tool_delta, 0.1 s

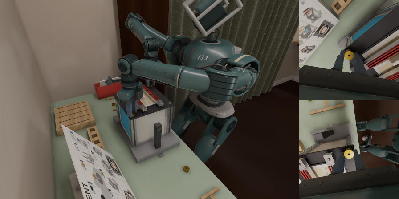R 4 421 819, -1 100 1, 87 0 50, 25. L -75 422 564, 0 100 0, 42 0 91, 25. Base. Camera 626, 0 54 84, 100 0 0

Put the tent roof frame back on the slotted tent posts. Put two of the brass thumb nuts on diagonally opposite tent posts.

R501500502500500561491 L500499501501500561491 B500500500
